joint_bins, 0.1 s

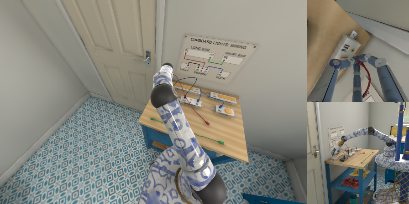R joints -57 56 -47 73 41 31 0, 693 327 76, 59 10 -80, 79 10 60, 6, tips 0 -7 144, 12 4 146, -12 4 146. Torso joints 495. Base. Camera 9 179 661, 55 22 -80, 37 -93 0

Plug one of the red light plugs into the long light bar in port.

129 129 128 127 128 128 128 0 128 128 128 128 128 128 128 128 128 128 128 128 128
